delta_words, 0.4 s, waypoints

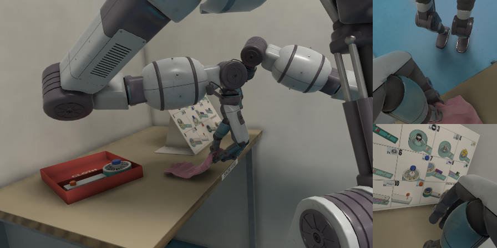R 176 198 1111, 0 100 1, -38 -1 92, 32, tips 22 32 153, 30 84 155, 6 84 154. L 70 288 830, -56 78 29, -69 -63 36, 0, tips 20 -48 154, 30 -65 156, 6 -63 154. Base. Camera 358, -2 21 98, 100 8 0

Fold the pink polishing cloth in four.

R near 1t500500500i500500500m500500500 L left 12 up 6 away 6 tipnear 7 tipright 14t503481494i499514495m500502499 B500500500
